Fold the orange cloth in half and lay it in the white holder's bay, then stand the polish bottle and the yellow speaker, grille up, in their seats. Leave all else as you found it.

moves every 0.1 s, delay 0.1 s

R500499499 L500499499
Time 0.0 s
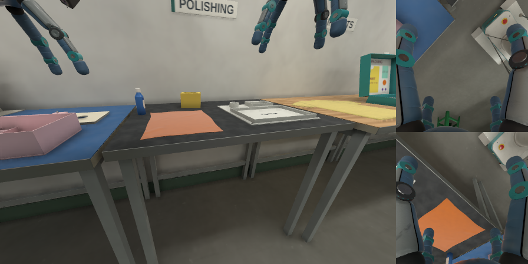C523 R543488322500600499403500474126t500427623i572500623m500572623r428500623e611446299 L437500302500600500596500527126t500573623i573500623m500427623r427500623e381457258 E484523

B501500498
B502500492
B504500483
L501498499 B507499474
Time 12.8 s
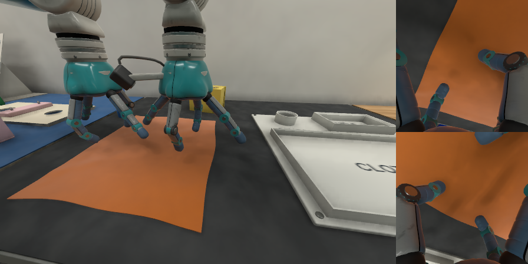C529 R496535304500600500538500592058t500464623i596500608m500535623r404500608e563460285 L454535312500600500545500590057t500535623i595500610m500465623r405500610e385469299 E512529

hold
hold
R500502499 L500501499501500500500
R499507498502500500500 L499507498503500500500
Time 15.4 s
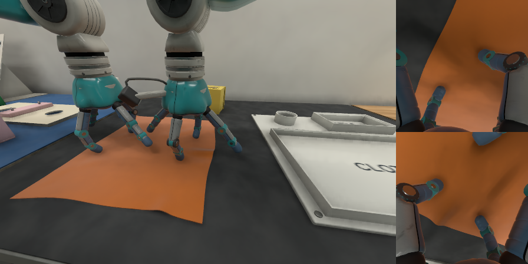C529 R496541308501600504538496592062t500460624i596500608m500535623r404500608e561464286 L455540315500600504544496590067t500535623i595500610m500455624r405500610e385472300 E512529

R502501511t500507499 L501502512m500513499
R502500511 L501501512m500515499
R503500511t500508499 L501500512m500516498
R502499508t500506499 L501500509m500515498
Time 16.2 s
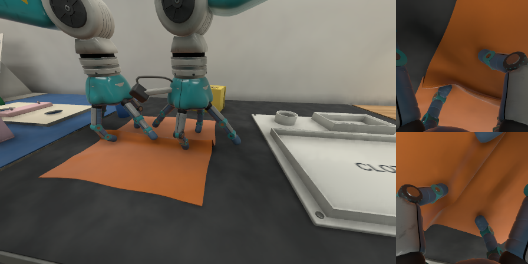C529 R497541313501600505539495592054t500468622i596500608m500535623r404500608e561465286 L455541321501600505545495589050t500535623i595500610m500473622r405500610e387473301 E512529

Lm500503501
Rm500495500 Lt500495500m500504501
Rt500506500m500495500 Lt500495500m500505500
Rt500506500m500495500 Lt500495500m500505500
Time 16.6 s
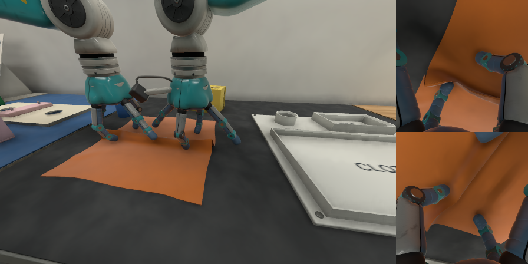C529 R497541313501600505539495592046t500471624i596500608m500531623r404500608e561465286 L455540321501600505545495589043t500530623i595500610m500474623r405500610e386473301 E512529

Rt500506499m500495500 Lt500495500m500506500
Rt500507499m500495500 Lt500495500m500506500
Rt500506500m500495500 Lt500495500m500506499
Rt500505500m500495500 Lt500495500m500502499
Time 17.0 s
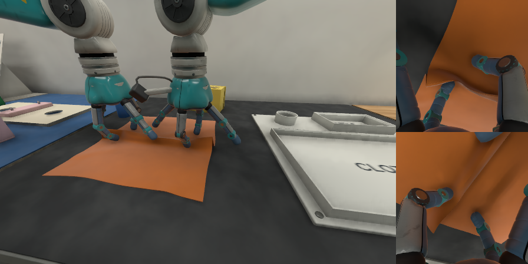C529 R497541313501600505539495592034t500478623i596500608m500525623r404500608e561465286 L455540321501600505545495589033t500524623i595500610m500477624r405500610e386473301 E512529

Rt500505500m500495500 Lt500495500
Rt500506500m500495500 Lt500495500
Rt500506500m500495500 Lt500495500
Rt500506500m500495500 Lt500495500
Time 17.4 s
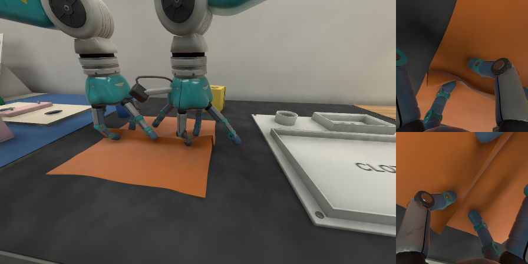C529 R497541313501600505539495592023t500483624i596500608m500520623r404500608e561465286 L455540321501600505544495589025t500518623i595500610m500479623r405500610e387473301 E512529

Rt500507499m500494500 Lt500495500
Rt500507499m500494500 Lt500495500
Rt500507499m500494499 Lt500495500
Rt500506499m500494499 Lt500495500
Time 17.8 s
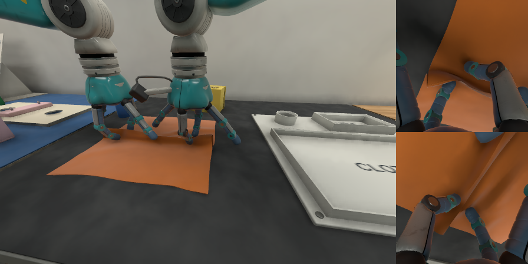C529 R497541313501600505539495592011t500490624i596500608m500514624r404500608e561465286 L455541321501600505545495589019t500512623i595500610m500479623r405500610e387473301 E512529

Rt500505500m500494500 Lt500495500
Rt500505500m500495500 Lt500495500
Rt500506500m500494500 Lt500495500
Rt500505499m500493499 Lt500495500
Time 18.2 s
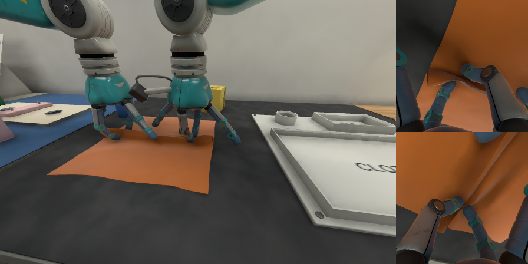C529 R497540313501600505539495592003t500494625i596500608m500510624r404500608e561465286 L455541321501600505545495589014t500506623i595500610m500479623r405500610e387473301 E512529

Rt500502498m500492500 Lt500495500
Rm500491501 Lt500497499m500501500
Rt500507497m500490499 Lt500496497i500500499m500508498r500500499
Rt500513494i497500502m500487490r503500502 Lt500498500i501500499m500503500r499500499
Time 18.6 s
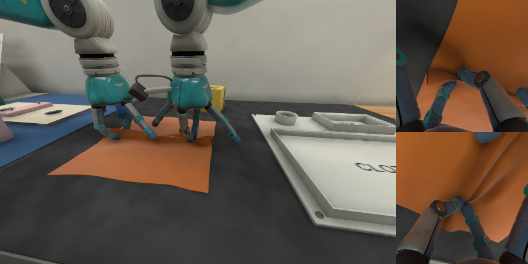C529 R497540313501600505539495592000t500494624i596500608m500505627r404500608e561464286 L455541321501600505545495589008t500501623i595500610m500479623r405500610e387473301 E512529

Rt500517491i495500504m500481483r505500504 Lm500504501
Rt500519489i495500504m500478480r505500504 Lm500503501
Ri495500504m500477482r505500504 Lm500504500
Ri495500504r505500504 Lm500506500
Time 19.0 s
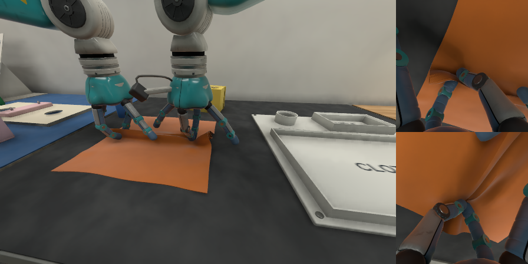C529 R497540313501600505539495592000t500501623i592500612m500507626r408500612e561465286 L455540321501600505545495589003t500500624i594500611m500483624r406500611e387473301 E512529

Ri494500504r506500504 Lm500506499
Ri494500504r506500504 Lt500498499m500503499
Ri494500504r506500504 Lt500493496i501500499m500510495r499500499
Ri494500503r506500503 Lt500487492i499500501m500517490r501500501
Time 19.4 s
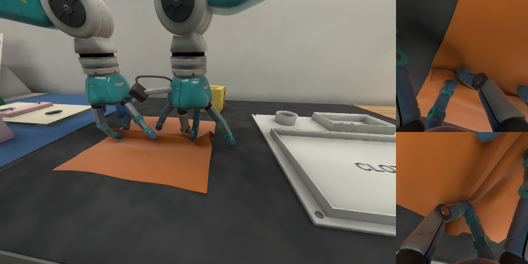C529 R497541313501600505539495592000t500501622i585500616m500508626r415500616e561465286 L455540321501600505545495589002t500500624i594500610m500485624r406500610e387473301 E512529

Ri494500503r506500503 Lt500485489i496500503m500522487r504500504
Ri494500503r506500503 Lt500485490i494500505r506500505
Li494500505r506500505
Ri497500502r503500502 Li495500504m500521488r505500504
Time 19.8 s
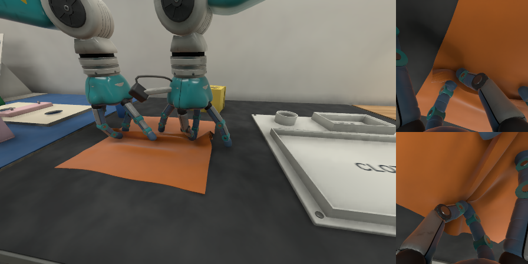C529 R497540313501600505539495592000t500501622i579500620m500508626r421500620e561465286 L455540321501600505544495589000t500499623i590500614m500486623r410500614e387473301 E512529

Ri497500502r503500502
Ri498500501r502500501
Li498500501r502500501
R500499500 L500498500
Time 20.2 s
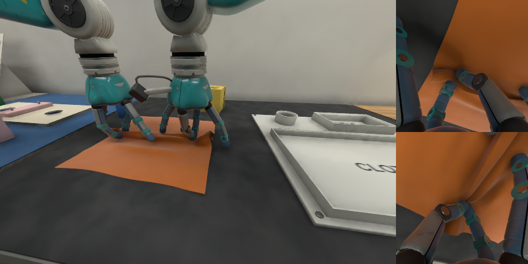C529 R497540313501600505539495592000t500501622i576500622m500508626r424500622e561465286 L455540321501600505544495589000t500499623i586500617m500485623r415500617e387473301 E512529

R500493500499500500500 L500492500499500500500
R500485500498500500500 L500485500498500500500i497500501
R500480500497500501500 L500481500497500500500i496500502
R500481499497500501500 L500482499497501500500i495500502
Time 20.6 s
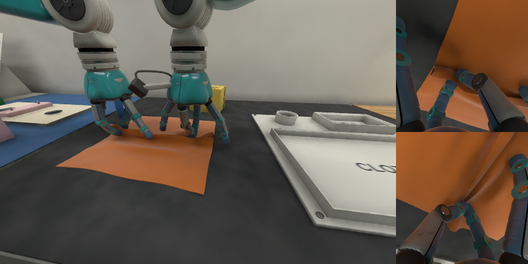C529 R497537313501600503539497592000t500502622i575500622m500508626r425500622e562463285 L455537321501600503544497590000t500499623i583500618m500486623r419500620e386470301 E512529

R500488499498500500500 L500488499498501500500i495500503
Li495500502
Rt500495501i506500497m500495497r494500497 Li496500502
Ri512500493r488500493
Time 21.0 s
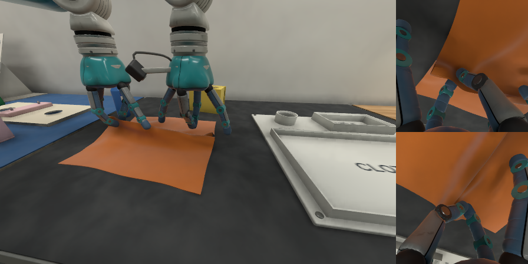C529 R497533313500600500538500592000t500502622i575500622m500508626r425500622e562462285 L455533321501600501545499589000t500499623i577500621m500486623r419500620e387469301 E512529

Ri515500491r485500491
Rt500506496i508500495m500485491r492500495
Rt500505498i497500502m500489495r503500502
Rt500503498i497500502m500491495r503500502
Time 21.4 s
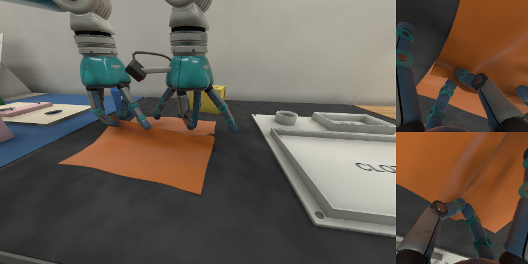C529 R497533313500600500538500592000t500498623i588500615m500507624r412500615e562462285 L455533321501600501545499589000t500499623i575500622m500486623r419500620e387469301 E512529

Rt500503499m500491496
Rt500501499i503500499m500493497r497500499
Ri504500498m500493496r496500498
Ri504500497m500494497r496500497
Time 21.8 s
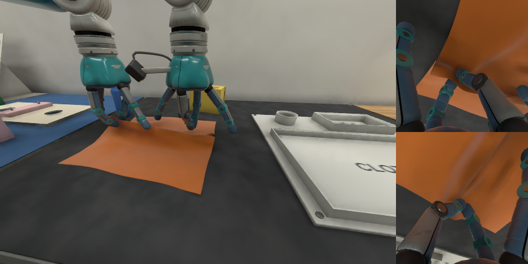C529 R497533313500600500538500592000t500497623i587500616m500507625r413500616e562462285 L455533321501600501545499589000t500499623i575500622m500486623r419500620e387469301 E512529

Ri504500497m500494496r496500497
Rt500502498i504500497m500493496r496500497
hold
Rt500503498i502500498r498500498
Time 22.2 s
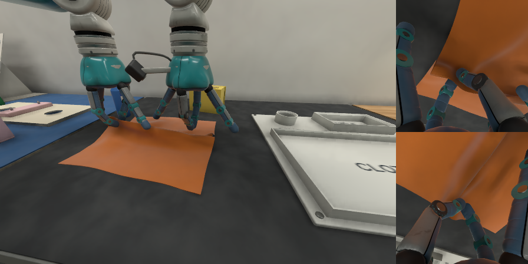C529 R497533313500600500538500592000t500497623i591500613m500506624r409500613e562462285 L455533321501600501545499589000t500499623i575500622m500486623r419500620e387469301 E512529

Rm500493496
Ri499500500r501500500
Rt500502499i497500502r503500502
Ri495500503r505500503
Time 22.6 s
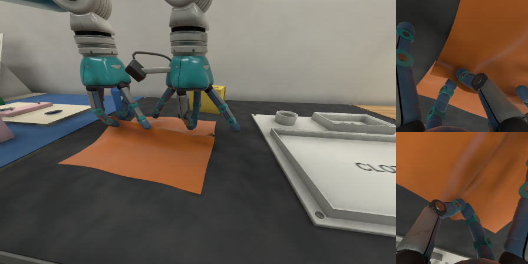C529 R497533313500600500538500592000t500497622i591500613m500506624r409500613e562462285 L455533321501600501545499589000t500499623i575500622m500486623r419500620e387469301 E512529

Ri496500503r504500503
Rm500494496
Rt500502498
hold
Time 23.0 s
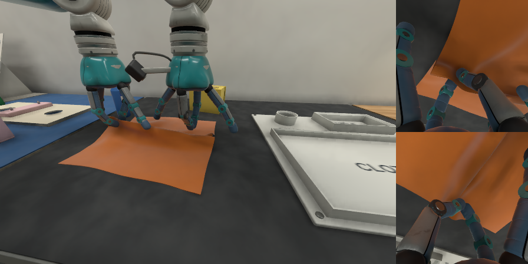C529 R497533313500600500538500592000t500497622i587500616m500506624r413500616e562462285 L455533321501600501545499589000t500499623i575500622m500486623r419500620e387469301 E512529

hold
Rm500494497
hold
hold
Rt500501499
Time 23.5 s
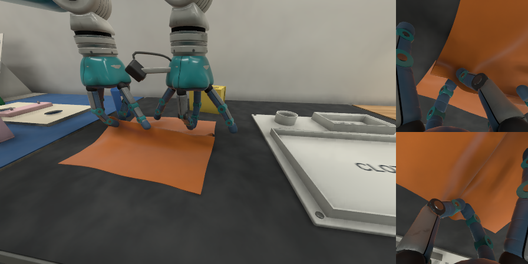C529 R497533313500600500538500592000t500496622i586500616m500506624r414500616e562462285 L455533321501600501545499589000t500499623i575500622m500486623r419500620e387469301 E512529

Rm500495497
hold
hold
hold
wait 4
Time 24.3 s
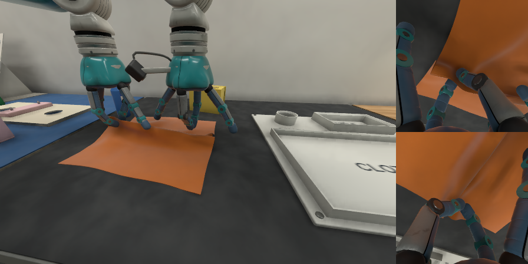C529 R497533313500600500538500592000t500496622i586500616m500506623r414500616e562462285 L455533321501600501545499589000t500499623i575500622m500486623r419500620e387469301 E512529

hold
hold
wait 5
Rt500501499
hold
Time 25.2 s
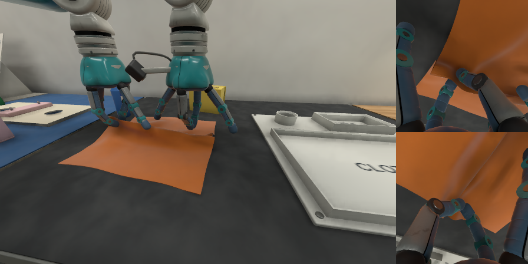C529 R497533313500600500538500592000t500496621i586500616m500506623r414500616e562462285 L455533321501600501545499589000t500499623i575500622m500486623r419500620e387469301 E512529

hold
hold
hold
hold
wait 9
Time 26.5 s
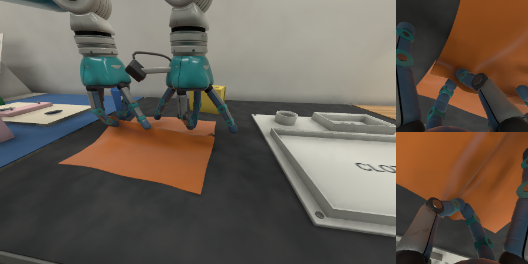C529 R497533313500600500538500592000t500495621i586500616m500506623r414500616e562462285 L455533321501600501545499589000t500499623i575500622m500486623r419500620e387469301 E512529

hold
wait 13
R501500500t500498500i501500500m500499498r499500500
R501501501t500484503i504500497m500513502r496500497
R501501502t500472503i508500494m500531502r492500494
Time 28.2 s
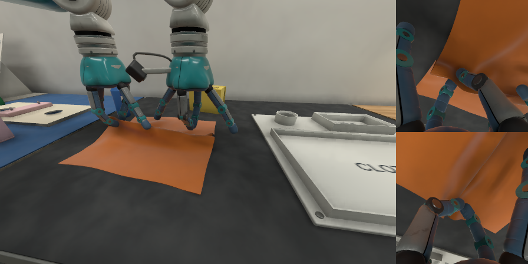C529 R498534313500600500538500592002t500492622i589500615m500507623r411500615e562462285 L455533321501600501545499589000t500499623i575500622m500486623r419500620e387469301 E512529

R500501502t500468501i505500496m500536501r495500496
Rt500476499i505500496m500527499r495500496
Ri503500497m500514498r497500497
Rt500496499i503500497m500505499r497500497
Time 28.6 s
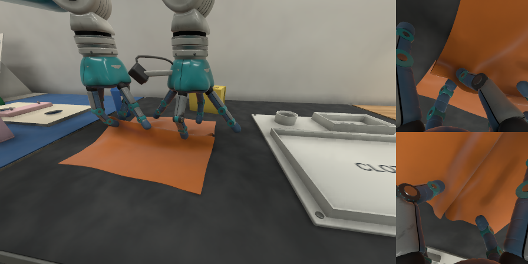C529 R498534314500600500538500592067t500459623i594500611m500540624r406500611e562463285 L455533321501600501545499589000t500499623i575500622m500486623r418500620e387469301 E512529

Ri503500497m500501500r497500497
Rt500501500
Ri503500497m500499500r497500497
Ri503500497r497500497
hold
R500502499t500501500
R500507499502500500500
R500511499503500500500
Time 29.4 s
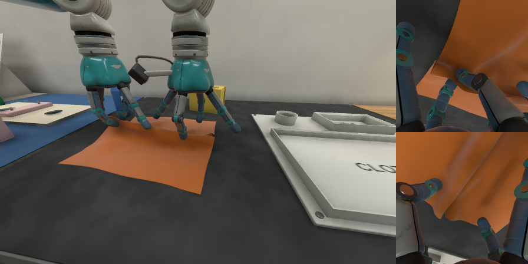C529 R498535314500600501538499592068t500460623i593500612m500541623r407500612e562464286 L455533321501600501545499589000t500499623i575500622m500486623r418500620e387469301 E512529

R499512499504500500500
R499510499
R499505499
R500501499
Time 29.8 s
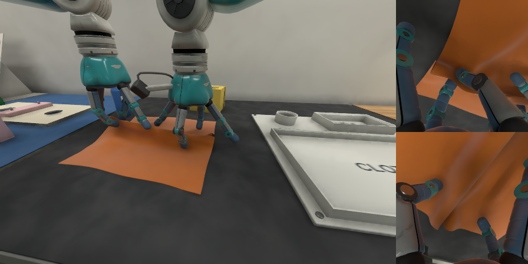C529 R497540314500600505538495592067t500460623i593500612m500541623r407500612e561466286 L455533321501600501545499589000t500499623i575500622m500486623r418500619e387469301 E512529

R500500499
R500501499
R500501500
R500501500m500499500
